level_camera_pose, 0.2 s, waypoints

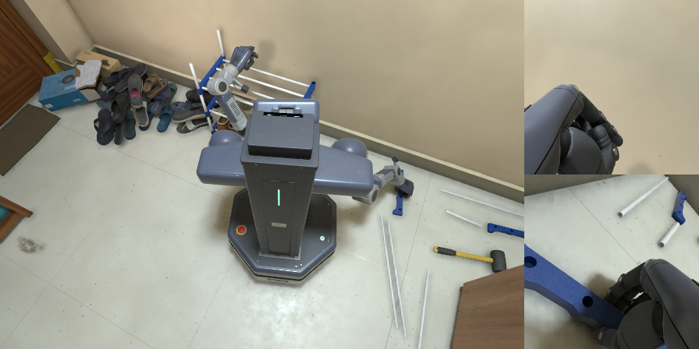R 688 1567 728, -1 100 0, 98 1 -20, 22, tips 16 27 125, 21 63 126, 4 64 125, -13 63 122, -28 59 109. L -75 904 1067, 48 54 69, -32 84 -44, 0, tips 21 -44 81, 17 -48 124, 6 -44 74, -10 -40 66, -23 -38 60. Base. Camera 1586, -5 88 48, 100 5 0
R672892432499600500598501480022t500500500i500500500m500500500r500500500l500500500 L481726517548554569468584456000t500500500i500500500m500500500r500500500l500500500 B500500500

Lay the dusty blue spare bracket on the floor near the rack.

R672889432500600501598500482007t502522493i499488496m500495498r501497499 L481726517548555568468584456000i500501500l500500501
